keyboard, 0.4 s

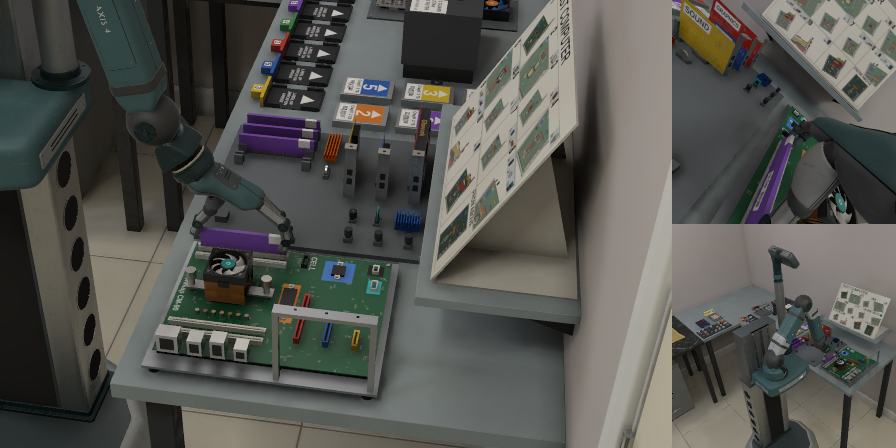R -120 990 1271, 2 100 1, 98 -2 -19, 96, tips 16 -25 116, 22 121 115, 4 113 119. Base. Camera 1040, 1 60 80, 100 -2 0

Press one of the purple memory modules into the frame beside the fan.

> a1 f10 thumb 0 7 2 index 0 6 -1
